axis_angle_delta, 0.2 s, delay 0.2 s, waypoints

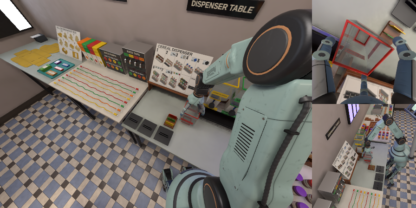R 416 -62 126, 0 0 -100, 54 84 0, 142, tips 0 -81 147, 70 40 147, -70 41 146. Base. Camera 45 205 721, 58 -4 -81, -7 -100 0

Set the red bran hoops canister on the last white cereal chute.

position: 0.0 0.0 -0.3; rotation: 0.99 -0.17 0.02 0.1; gripper: 12.9; thumb: 0.0 0.7 0.0; index: -0.8 -0.4 0.0; middle: 0.8 -0.5 0.0
base: 0.0 0.0 0.0
